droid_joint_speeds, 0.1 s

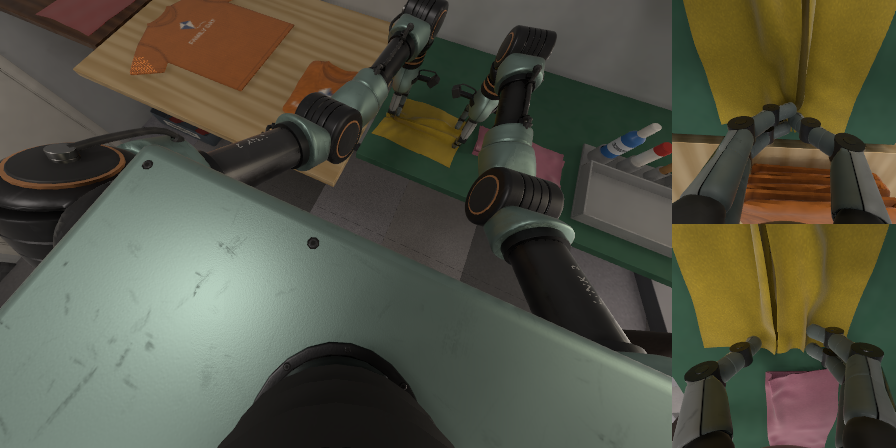R joints 57 -13 43 -7 -99 10, 664 -108 23, 1 0 -100, 100 0 1, 50, tips 0 -34 145, 12 33 147, -12 33 146. L joints 58 -14 42 -8 -99 11, 664 94 28, 1 0 -100, -100 0 -1, 0, tips 0 13 143, 12 5 144, -12 1 144. Torso joints 631. Base. Camera 102 22 563, 28 14 -95, 43 -90 0

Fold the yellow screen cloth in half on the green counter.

[0.00, 0.01, -0.04, 0.01, 0.03, 0.00, 0.61, 0.000, 0.000, 0.000, 0.000, 0.000, 0.000, 0.000, 0.000, 0.000, 0.01, 0.00, -0.03, 0.01, 0.01, 0.00, 1.00, 0.000, 0.000, 0.000, 0.000, 0.000, 0.000, 0.000, 0.000, 0.000, 0.000, 0.000, 0.000, 0.00]
